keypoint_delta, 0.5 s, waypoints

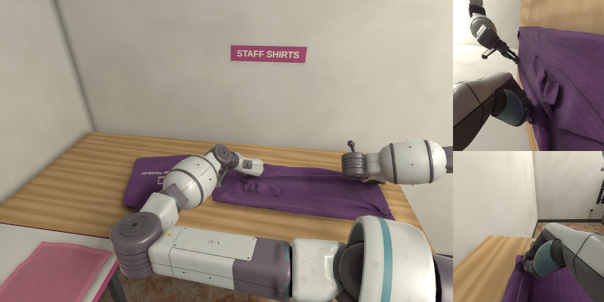R 588 740 935, 14 77 62, 98 -3 -19, 0, tips 19 52 153, 30 61 154, 4 64 154. L 108 722 976, 19 63 76, -98 4 21, 0, tips 20 -53 153, 31 -69 157, 6 -56 152. Base. Camera 1573, -1 54 84, 100 2 0

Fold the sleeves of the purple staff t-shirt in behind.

R500501499500500502500500502t506531485i498479490m502489494 L500502500499500500499500500t502485494i498518494m500501499 B500500500
